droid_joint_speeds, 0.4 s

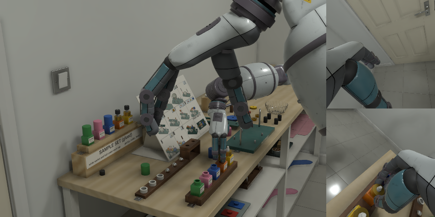R joints 84 83 -59 111 114 -65 -58, 576 -402 88, -1 -1 -100, 22 97 -2, 19, tips 20 38 152, 34 81 155, 8 73 153. L joints 117 55 -35 99 70 -112 29, 698 397 518, 0 0 -100, -100 0 0, 119, tips 21 14 152, 30 -130 154, 6 -130 154. Torso joints 397. Base. Camera 731 994 733, 4 -95 -31, -100 -3 -3

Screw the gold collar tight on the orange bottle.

[-0.12, 0.27, -0.01, 0.41, -0.89, 0.68, 1.79, 0.97, 0.000, 0.000, 0.000, 0.000, -0.003, 0.000, 0.000, 0.000, 0.000, 0.00, 0.00, 0.00, 0.00, 0.00, 0.00, 0.00, 0.00, 0.000, 0.000, 0.000, 0.000, 0.000, 0.000, 0.000, 0.000, 0.000, 0.000, 0.000, 0.000, 0.000]
